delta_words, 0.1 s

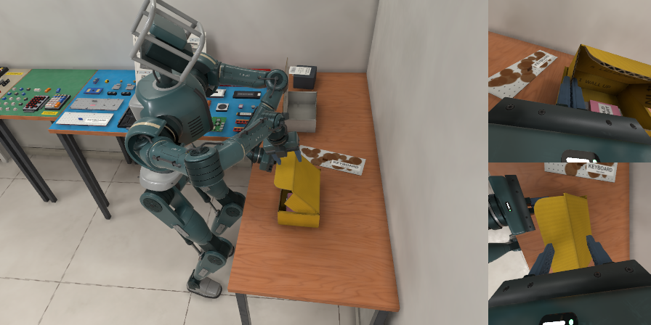R 84 877 901, 28 95 17, 96 -26 -14, 62. L 104 988 993, 96 26 -14, -14 -3 -99, 2. Base. Camera 1099, -6 70 71, 100 8 0

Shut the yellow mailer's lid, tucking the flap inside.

R right 1 down 15 away 1 tipaway 0 L down 2 away 1 tipleft 1 close 2 B500500500
